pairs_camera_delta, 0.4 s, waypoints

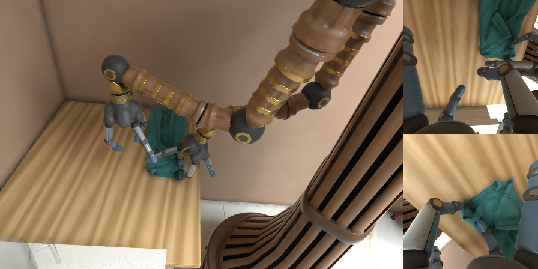R -85 145 1075, -45 72 53, -15 -64 75, 52, tips 0 -36 179, 146 0 157, 0 35 179, -144 0 160. L -263 29 935, -5 77 63, 69 -43 59, 48, tips 0 34 179, 146 0 157, 0 -34 179, -146 0 157. Camera 827, 12 -77 -63

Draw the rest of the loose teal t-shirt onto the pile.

R: position x=-3 y=+4 z=+3 grip=-1 thumb thumb_x=+0 thumb_y=+0 thumb_z=+0 index index_x=+0 index_y=+0 index_z=+1 middle middle_x=+0 middle_y=+0 middle_z=+0 ring ring_x=-3 ring_y=+0 ring_z=-3 | L: position x=+0 y=+0 z=+0 grip=+1 thumb thumb_x=+0 thumb_y=+0 thumb_z=+0 index index_x=+0 index_y=+0 index_z=+0 middle middle_x=+0 middle_y=+0 middle_z=+0 ring ring_x=+0 ring_y=+0 ring_z=+1
